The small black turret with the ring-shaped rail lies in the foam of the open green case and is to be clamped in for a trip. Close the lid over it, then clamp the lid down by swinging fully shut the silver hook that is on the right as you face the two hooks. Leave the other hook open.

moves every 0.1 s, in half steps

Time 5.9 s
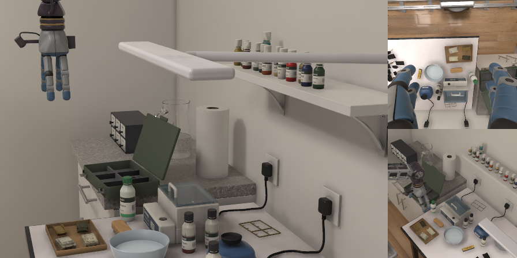C513 R414565633500600499468501595126t518426647i518574647m482574647r482426647e322479623

hold
B500495500
B500481500
B500465500
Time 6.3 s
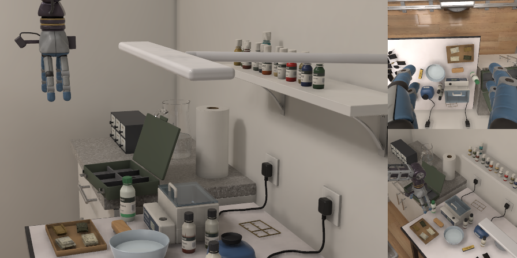C513 R415565628500600499468501595126t518426647i518574647m482574647r482426647e323479620

B500455500
B500457500
B500468500
B500485500
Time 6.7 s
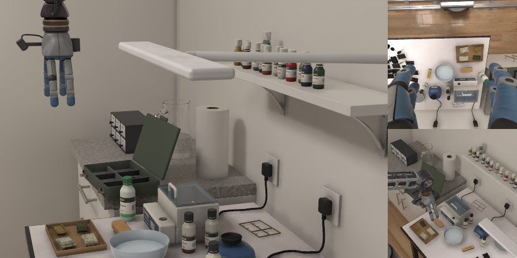C513 R420565614500600500468500595126t518426647i518574647m482574647r482426647e329479604

hold
hold
hold
hold
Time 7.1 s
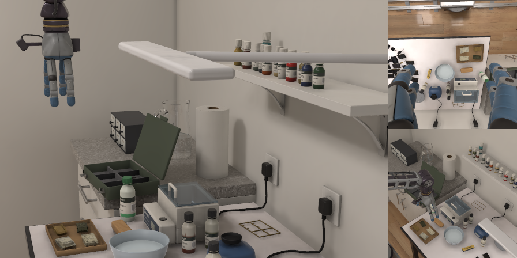C513 R420565613500600500468500595126t518426647i518574647m482574647r482426647e329479603

hold
R514506543498486498500t500502500i500499500m500499500r500501500
R530512587497472495500t500505500i500495500m500495500r500505500
R538516609497464493500t500508500i500492500m500492500r500508500
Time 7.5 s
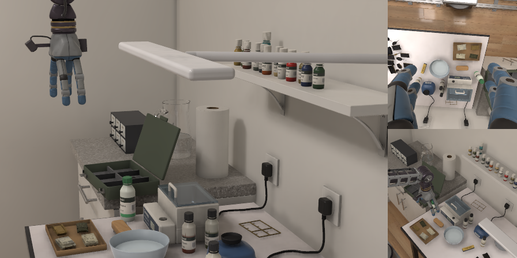C513 R425566625502600498457503590125t518430647i518570647m482570647r482430647e333479604

R539516605500464492500t500510500i500490500m500490500r500510500
R538516607500464492500t500510500i500489500m500489500r500511500
R538516607497464493500t500508500i500489500m500489500r500511500
R538516607497464493500t500506500i500489500m500489500r500511500
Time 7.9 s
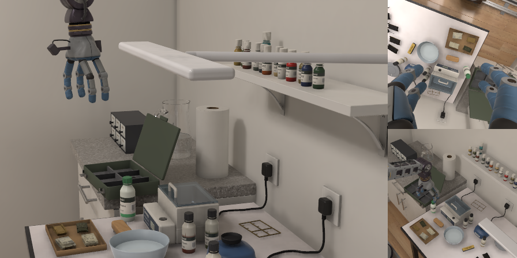C513 R432569644507600497438507578103t518440647i518559647m482559647r482441647e344480608

R538518607499464494500t500505500i500489500m500489500r500511500
R538516607500464492500t500506500i500489500m500489500r500511500
R541516606500464492500t500507500i500489500m500489500r500511500
R541516606500464492500t500508500i500489500m500489500r500511500
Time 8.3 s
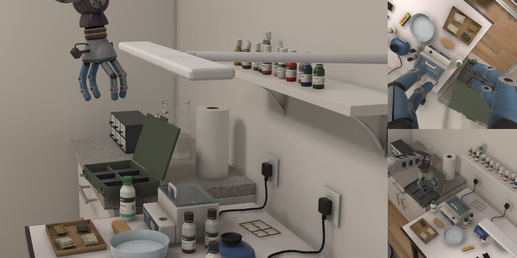C513 R442573669513599498418512556080t518449647i518545647m482545647r482455647e356482618

R541518606500466492500t500508500i500489500m500489500r500511500
R539518605499466494500t500508500i500490500m500490500r500510500
R539518603497464493500t500509500i500495500m500495500r500505500
R541520604498464491500t500509500i500496500m500496500r500504500
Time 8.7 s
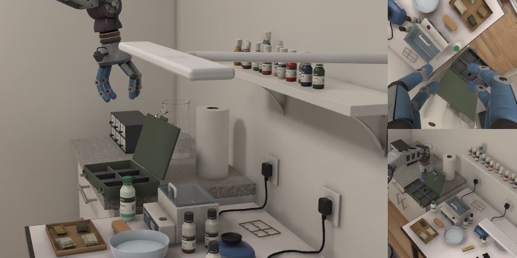C513 R450577691518598500407517533060t518459647i518535647m482535647r482465647e367488631

R541520606500464492500t500509500
R543520604500464492500t500506499i500488498m500488498r500512498
R543520604500464492500t500501500i500499500m500499500r500501500
R543522602500466492500t500501500i500499500m500499500r500501500
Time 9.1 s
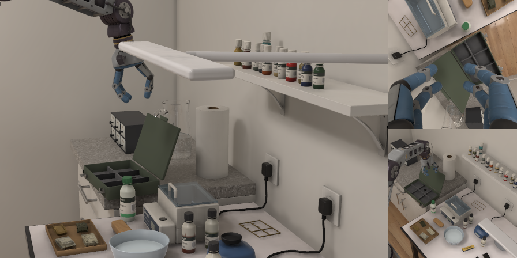C513 R459581713522597504403522508047t518466647i518529646m482529646r482471646e377497645

R543522602499466494500t500501500i500505500m500505500r500495500
R546524601497464493500i500503500m500503500r500497500
R548526599498464491500
R550530597500464492500
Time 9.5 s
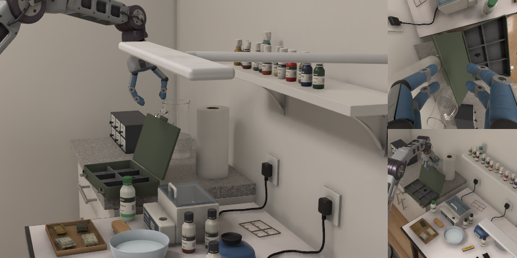C513 R469586734526596507405526483050t518467647i518533647m482533647r482467647e387511659

R551532593500464492500
R549534575500466492500
R541530551500468492500
R526518525499478494500
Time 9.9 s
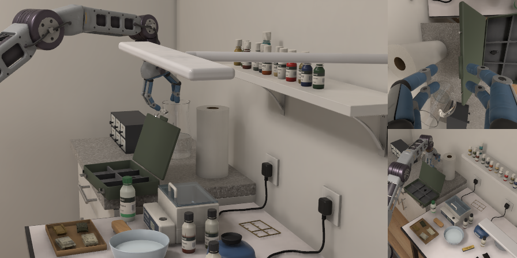C513 R479593748528595512413530461050t518467647i518533647m482533647r482467647e396529671

R511506508500492498500
hold
hold
R495522495t500502500i500498500m500498500r500502500
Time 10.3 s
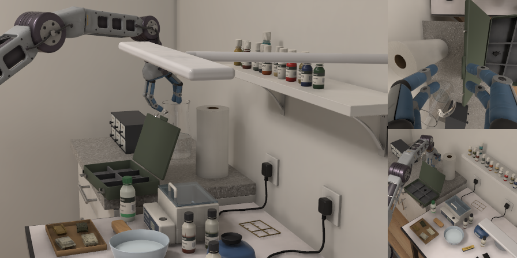C513 R479593748528595513414531460050t518467647i518533647m482533647r482467647e397531671

R490546490t500505500i500495500m500495500r500505500
R486556489
R483554491t500505500i500495500m500495500r500505500
R485550493t500505500i500495500m500495500r500505500
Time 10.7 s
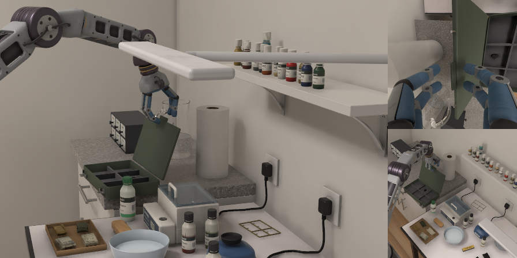C513 R476604746528595513414531460039t518472647i518528647m482528647r482472647e395527670

R485542493500500498500t500505500i500495500m500495500r500505500
R481522492t500501500i500498500m500498500r500502500
R476498489503500496500t500508498i500488497m500488497r500512497
R465484483503500494500t500501500i500499500m500499500r500501500
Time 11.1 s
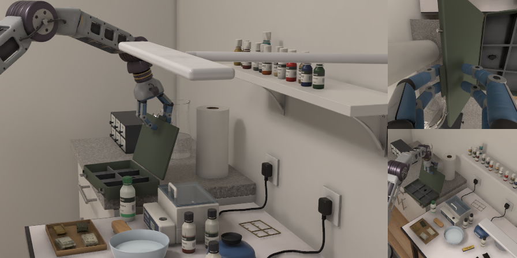C513 R472608744530594514414533460026t518478646i518520646m482520646r482479646e392523668

R450478476503500493500t500505499i500493498m500493498r500507498
R437480469504500491500t500498501i500504501m500504501r500497501
R429486466504500489500i500503501m500503501r500497501
R424498463504500489500
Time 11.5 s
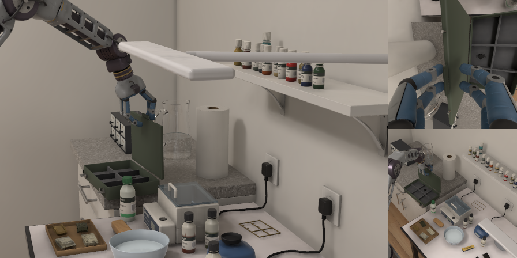C513 R461604739536592517417540461027t518478646i518521646m482521646r482478646e382509662

R422508462506500491500t500498501i500503501m500503501
R422522462506502491500t500497500i500503500m500503500r500497500
R423536465504502491500t500498500i500502500m500502500r500499500
R429550466504500489500t500496500i500505500m500505500r500496500
